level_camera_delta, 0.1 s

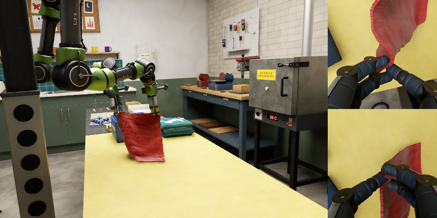R -46 217 1175, 16 99 5, -8 6 -100, 0, tips 0 -1 143, 12 10 146, -12 10 145. L -238 217 1191, 16 99 5, -8 6 -100, 0, tips 0 14 142, 12 1 145, -12 9 141. Base. Camera 1227, -1 17 99, 100 4 0

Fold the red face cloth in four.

R513464509501500497500t500521487i500481491m500483492 L512466509502500498501t500482491i500518490m500508495 B500500500
